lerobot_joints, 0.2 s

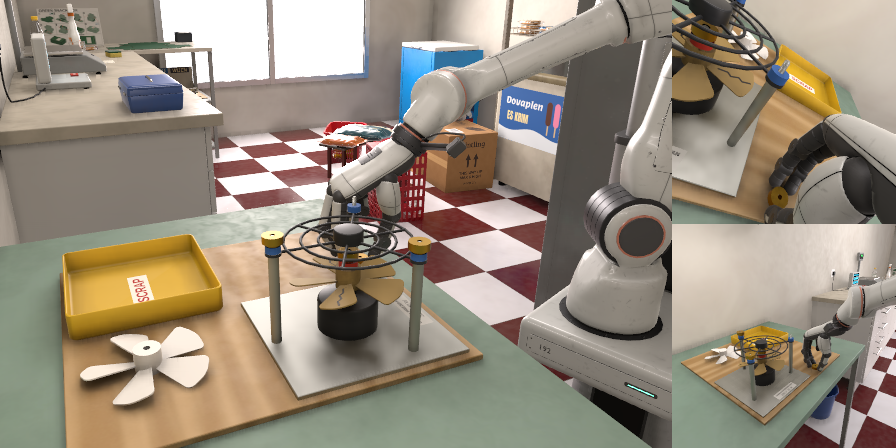R joints 50 -17 133 10 34 -38, 387 -309 851, 0 -1 -100, 82 -57 0, 22, tips 21 45 176, 34 87 178, 9 90 178, -14 61 80, -31 60 72. Torso joints 316. Base. Camera 1065 313 1272, -65 -66 -37, -71 70 0
{"j1.pos": 50.4, "j2.pos": -16.6, "j3.pos": 132.6, "j4.pos": 10.2, "j5.pos": 33.9, "j6.pos": -38.0, "grip.pos": 16, "thumb_x.pos": 21.5, "thumb_y.pos": 44.9, "thumb_z.pos": 176.1, "index_x.pos": 34.4, "index_y.pos": 87.4, "index_z.pos": 178.1, "middle_x.pos": 8.5, "middle_y.pos": 90.0, "middle_z.pos": 177.9, "ring_x.pos": -14.4, "ring_y.pos": 60.5, "ring_z.pos": 79.6, "little_x.pos": -31.2, "little_y.pos": 59.5, "little_z.pos": 72.1, "t1.pos": 315.9, "forward.pos": 0.0, "left.pos": 0.0, "turn_left.pos": 0.0}

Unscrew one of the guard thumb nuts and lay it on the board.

{"j1.pos": 50.4, "j2.pos": -16.6, "j3.pos": 132.5, "j4.pos": 10.2, "j5.pos": 34.0, "j6.pos": -38.0, "grip.pos": 20, "thumb_x.pos": 21.5, "thumb_y.pos": 42.6, "thumb_z.pos": 176.1, "index_x.pos": 34.5, "index_y.pos": 91.7, "index_z.pos": 178.0, "middle_x.pos": 8.5, "middle_y.pos": 92.2, "middle_z.pos": 177.9, "ring_x.pos": -14.4, "ring_y.pos": 58.6, "ring_z.pos": 82.5, "little_x.pos": -31.2, "little_y.pos": 58.5, "little_z.pos": 74.1, "t1.pos": 315.9, "forward.pos": -0.1, "left.pos": 0.1, "turn_left.pos": 0.0}
